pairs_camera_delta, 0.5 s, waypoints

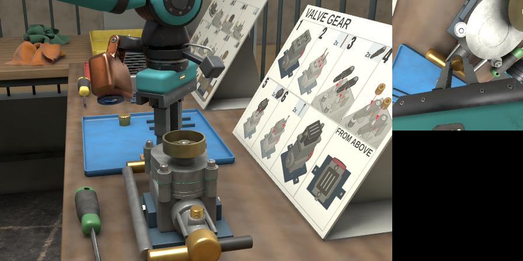R -43 17 790, 0 94 35, -42 31 -85, 24. Camera 373, 0 -94 -35

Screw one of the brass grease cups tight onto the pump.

position x=+0 y=+0 z=+0 rotation rx=-0.1 ry=+68.5 rz=+25.2 grip=-24
